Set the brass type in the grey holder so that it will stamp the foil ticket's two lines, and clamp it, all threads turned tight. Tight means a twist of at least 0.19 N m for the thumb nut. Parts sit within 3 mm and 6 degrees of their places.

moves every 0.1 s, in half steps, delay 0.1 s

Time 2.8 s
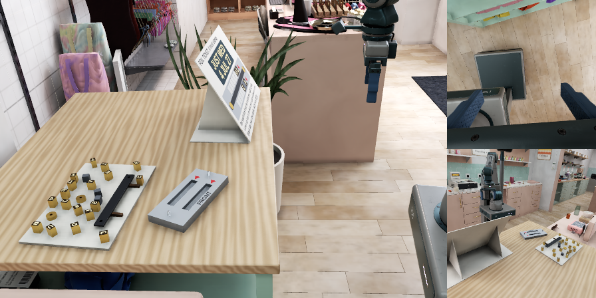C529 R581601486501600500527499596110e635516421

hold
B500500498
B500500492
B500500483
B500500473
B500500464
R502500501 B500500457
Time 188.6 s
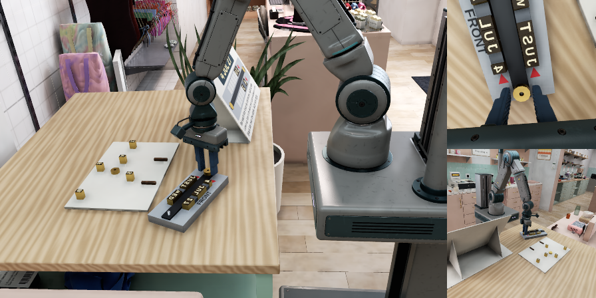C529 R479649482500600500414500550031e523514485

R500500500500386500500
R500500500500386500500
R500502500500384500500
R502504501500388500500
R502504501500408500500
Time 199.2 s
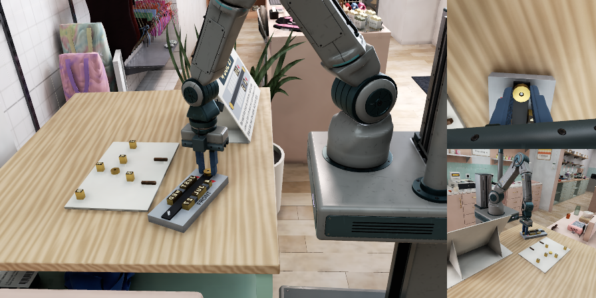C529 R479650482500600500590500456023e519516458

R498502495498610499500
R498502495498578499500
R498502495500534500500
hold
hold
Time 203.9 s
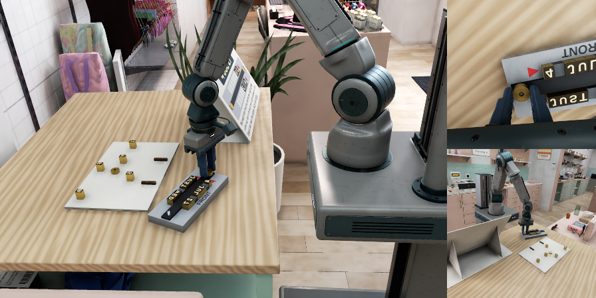C529 R479650482500600500437500422024e524518501

R501500498500614500500
R499500497500616500500
R499500497500616500500
R499500497500616500500
R499500497500616500500
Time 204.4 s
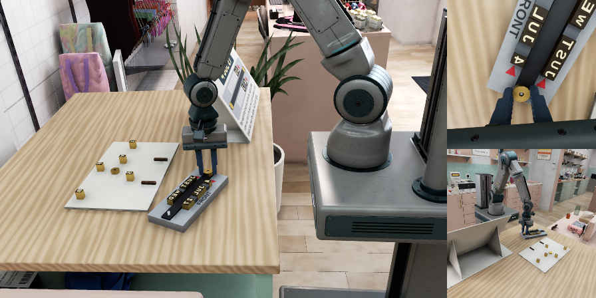C529 R479650482500600500401500511023e523515490

R499500497499616502500
R499500497499616502500
R497500496500614500500
R497500496500614500500
R497500496499616502500
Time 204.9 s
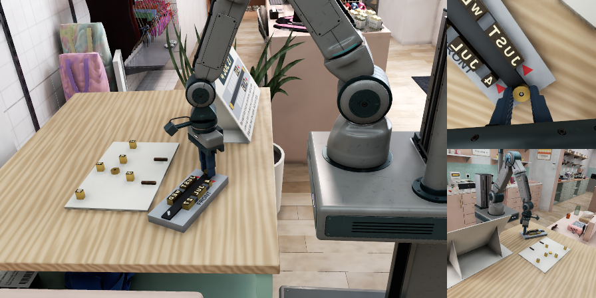C529 R479650482500600500460500592023e521514481

R497500496499616502500
R497500496499616502500
R497500496497616501500
R497500496497602501500
R497500496500578500500
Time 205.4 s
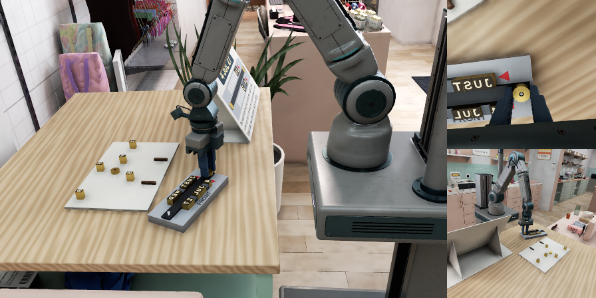C529 R479650482500600500561500579023e520514471

R497500496500562500500
R497500496499556502500
R497500496497554501500
R497500496497554501500
R497500496499556502500
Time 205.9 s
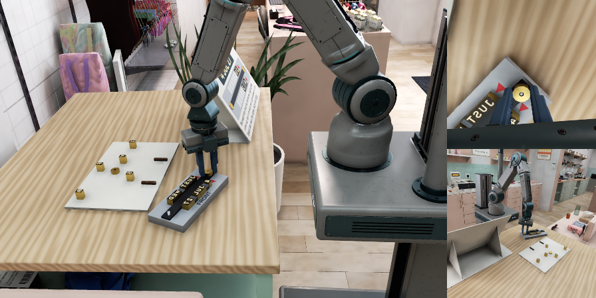C529 R479650482500600500595500531023e520515466

R497500496500556500500
R497500496500548500500
R500500500500484500500
hold
hold
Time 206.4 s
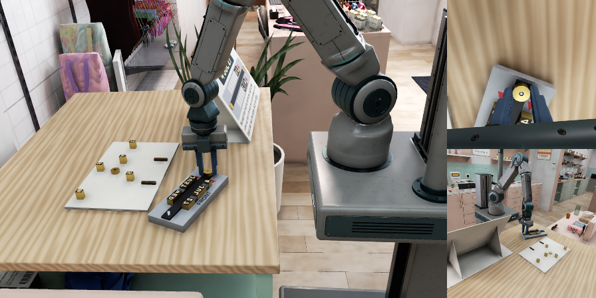C529 R479650482500600501600500502023e519515463

hold
hold
R500500500499514502500
R500500500499526502500
R500500500500532500500
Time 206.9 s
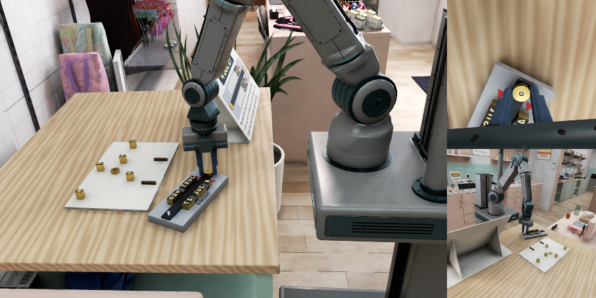C529 R479650482500600500600500502023e519515463

R500500500500534500500
R500500500500534500500
R500500500500532500500
R500500500500522500500
hold
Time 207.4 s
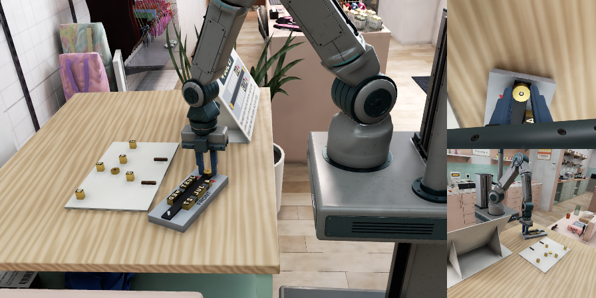C529 R479650482500600500597500475024e519516461

hold
R500500500500502500510
R500500500500502500508
hold
hold
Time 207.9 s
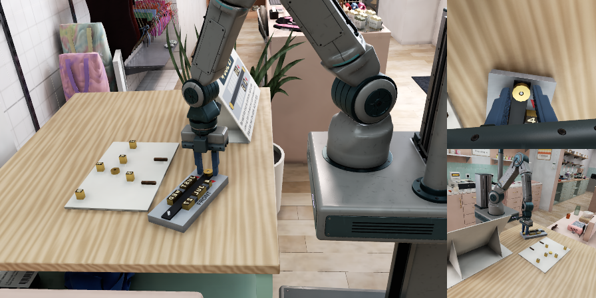C529 R479650482500600500596500473032e519516460

R500498500
R500490500
R497478501500496500500
R485470504500484500500
R470468508500468500500
R442478515500444500500
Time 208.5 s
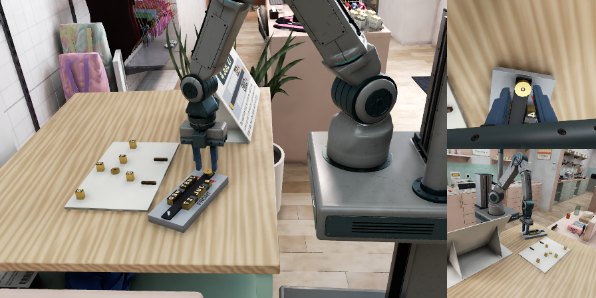C529 R478646482500600500597500478032e521514460

R417490521500424500500
R395498526500412500500
R384500530500408500500
R382500531500408500500
R380500530499406502500
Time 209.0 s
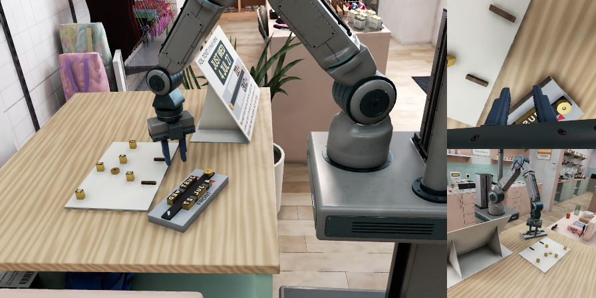C529 R455643488500600500589500545032e512520467

R380500530499406502500
R383498529501408503500
R391500526501410503500
R403504523499416502500
R430510518500434500500
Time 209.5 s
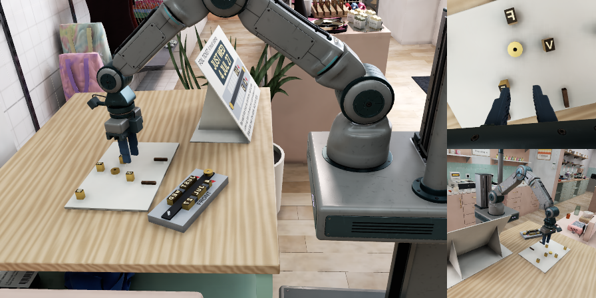C529 R424643496500600500525500597032e496537480

R456516510502454501500
R479516503501476503500
R493512501499492502500
R499506502
hold
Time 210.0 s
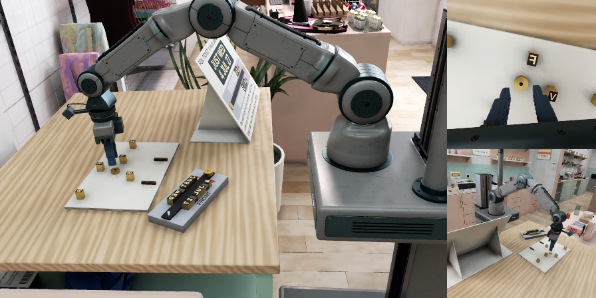C529 R413647499500600500488500599032e490547485

hold
hold
R500508500
R498516499
R498524499
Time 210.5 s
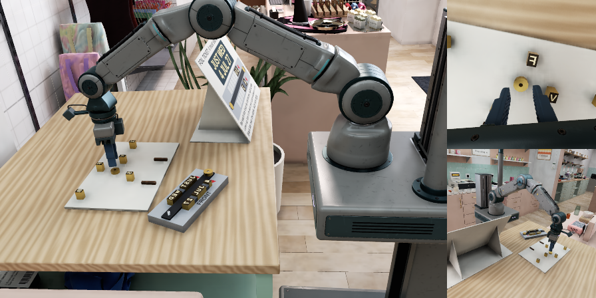C529 R413648498500600500488500599032e490548485

R500524500
R502522501
R500520500
R500516500
R500510500
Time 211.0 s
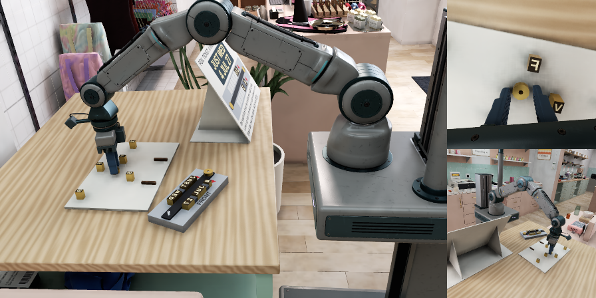C529 R413654498500600500488500599032e488551485

hold
hold
R500500500500500500484
hold
hold
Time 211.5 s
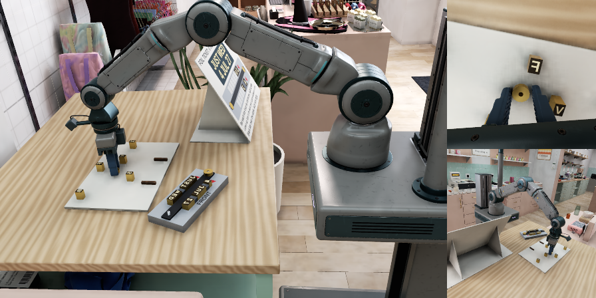C529 R413655498500600500488500599024e488552485

hold
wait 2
R500486500
R501472498500498500500
R504456497500494500500
R508450493500486500500
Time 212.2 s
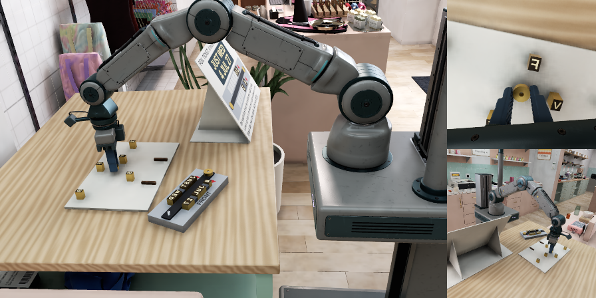C529 R413651498500600500487500599024e489550485

R516452479500466500500
R528462464500442500500
R539480450500424500500
R548494441501414498500
R551500433501408498500
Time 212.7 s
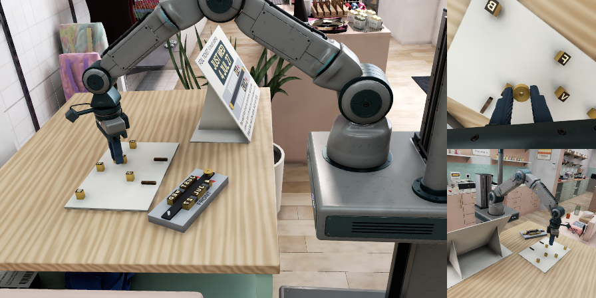C529 R420642489500600500443500582024e495539485

R553498430500406500500
R555498431500408500500
R556500432500408500500
R555502431500408500500
R555500431500406500500
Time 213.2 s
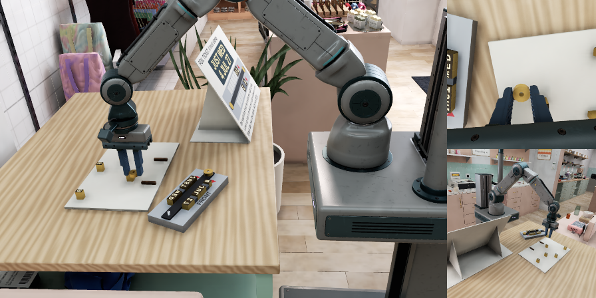C529 R434642471500600500400500510024e503530483

R555498431500406500500
R555500431500408500500
R555500431501408498500
R554500432501408498500
R549502439498412499500
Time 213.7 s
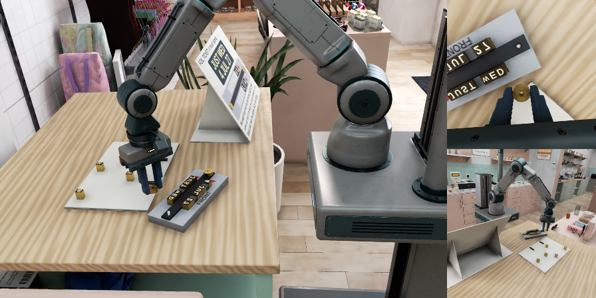C529 R448642452500600501428500430024e507525482

R540504448498422499500
R528512464500442500500
R516518479500464500500
R507518490498482499500
R501514498
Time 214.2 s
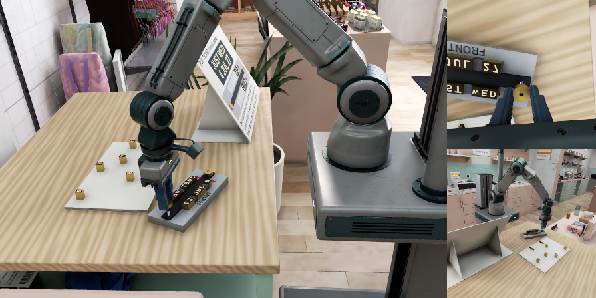C529 R457645442500600500475500403024e507525482

R499508502500500500500
hold
hold
R500500500
R502502501
R502506501
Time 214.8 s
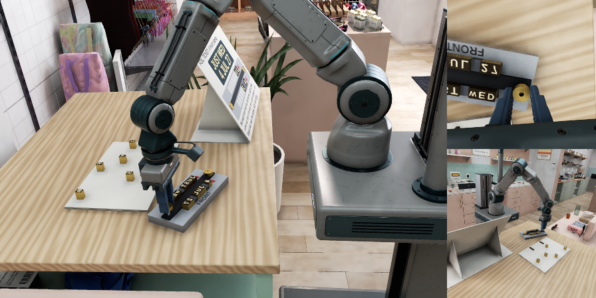C529 R456646442500600500476500403024e506526482

R502508501
R501510498
R501510498
R500510500
R499508502
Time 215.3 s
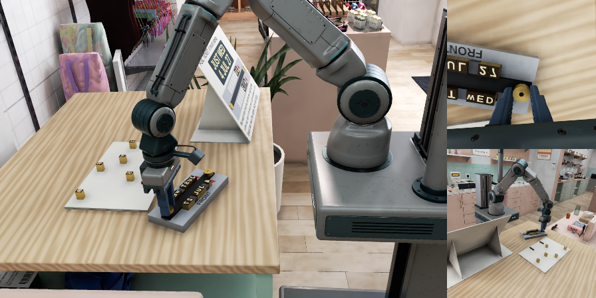C529 R457648442500600500476500403024e505527481

R500506500
R500500500
hold
hold
hold
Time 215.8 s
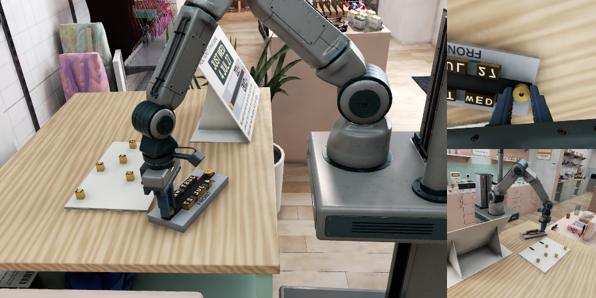C529 R457649442500600500476500403024e505528481

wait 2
R500500500500544500500
R500500500500590500500
R500500500500610500500
R500500500500610500500
R500500500500610500500
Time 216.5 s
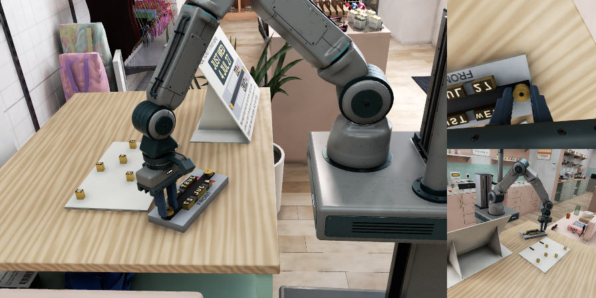C529 R457649442500600500431500428024e506526476

R501500498500610500500
R501500498500610500500
R501500498500610500500
R501500498500610500500
R501500498500610500500
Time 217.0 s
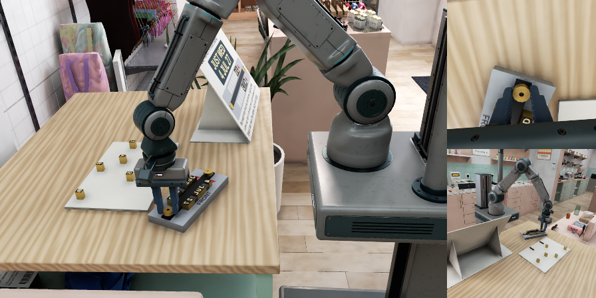C529 R457649442500600500402500522024e509523466

R499500497500610500500
R499500497500610500500
R499500497500610500500
R499500497500610500500
R499500497500610500500
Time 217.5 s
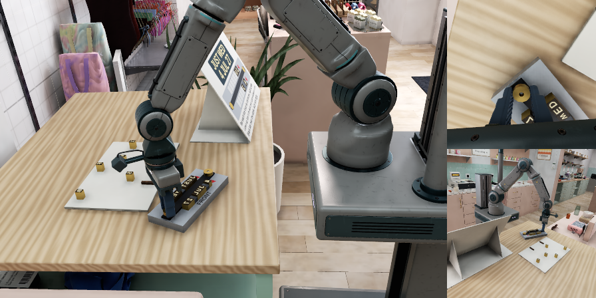C529 R457649442500600500468500595024e511522456

R499500497500610500500
R500500496500610500500
R500500496500610500500
R500500496498610499500e511508454
R500500496498610499500
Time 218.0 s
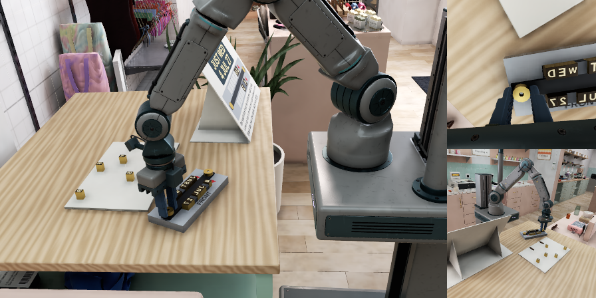C529 R457649442500600501564499577024e513523445

R500500496500610500500
R500500496500610500500
R500500496500610500500
R500500496500610500500
R500500496498610499500
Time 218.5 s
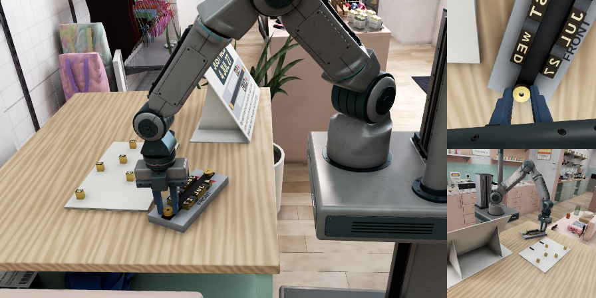C529 R457649442500600501599500486024e516526434

R500500496498602499500
R500500496500566500500
hold
hold
hold
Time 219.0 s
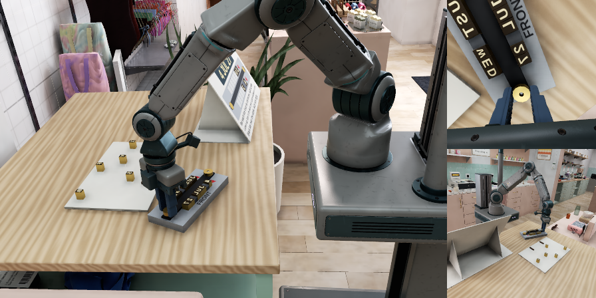C529 R457649442500600501566501425024e518529426

R500500500500500500500
hold
hold
hold
R500500500500500500500
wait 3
R500500500500500500510
R500500500500500500507
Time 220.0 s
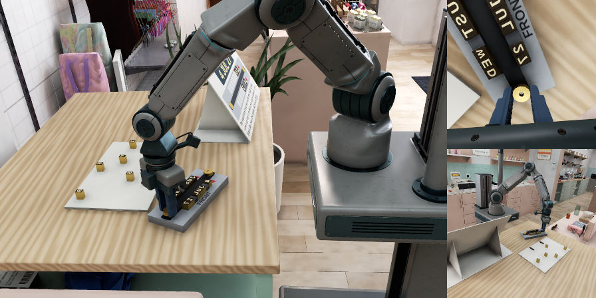C529 R457649442500600501565501424024e518529426

hold
hold
R500500500500488500500
R501498498498446499500
R500496496498404499500
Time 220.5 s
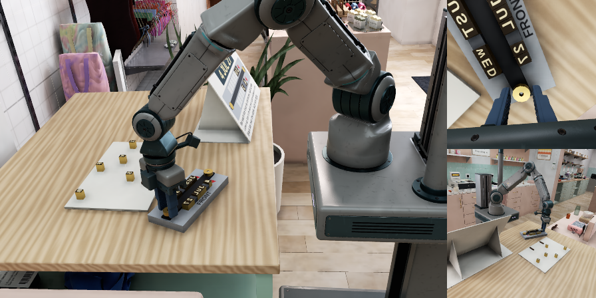C529 R457649442500600501567501426031e518529427

R499496497499386502500
R500498500499384502500
R500500500500386500500
R499500502500386500500
R500500500499386502500
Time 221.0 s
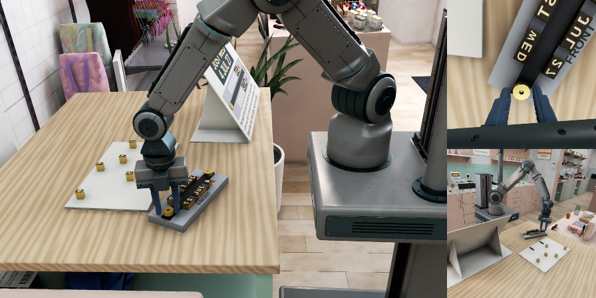C529 R457649442500600500599500515031e515525438

R502498501499384502500
R501500503502384501500
R499500502502386501500
R500500500500386500500
R500498500500386500500
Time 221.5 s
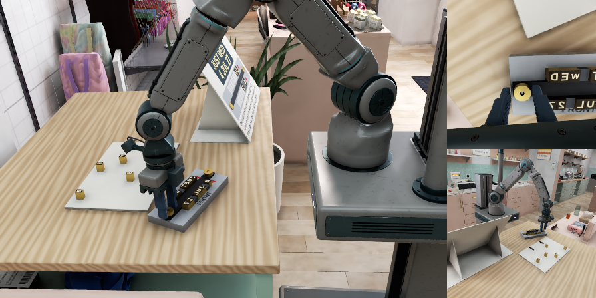C529 R457649442500600500535500594031e513522448

R500500500500386500500
R500500500500384500500
R499500502500384500500
R501500503500386500500
R502500501500386500500
